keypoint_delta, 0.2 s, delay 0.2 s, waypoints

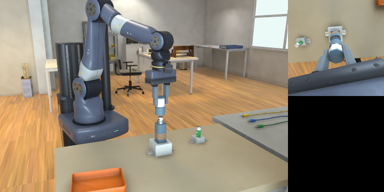R 60 272 927, -1 100 -1, -85 -1 -53, 36. Camera 480, 0 26 97, 100 1 0

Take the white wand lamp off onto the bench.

R481495478469499481530500518
